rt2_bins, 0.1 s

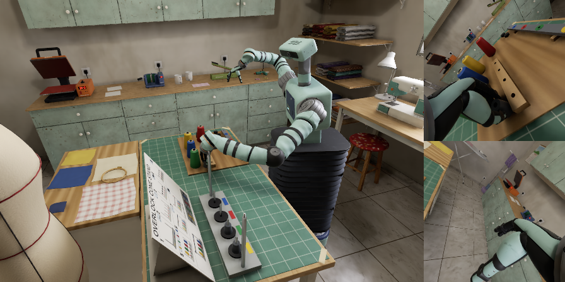R 400 -399 1141, 0 0 -100, 91 -42 0, 81, tips 13 -10 103, 18 89 104, 3 90 105. L 581 257 904, 0 0 -100, -44 90 0, 19, tips 13 -23 104, 20 -55 105, 5 -55 105. Base. Camera 488 1316 1607, 5 -88 -48, -100 -3 -4

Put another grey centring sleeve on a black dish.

0 128 128 128 128 128 128 0 128 128 128 128 128 128 128 128 128 123 136 139 128 128 135 241 128 128 128 128 128 128 128 128 128 128 128 128
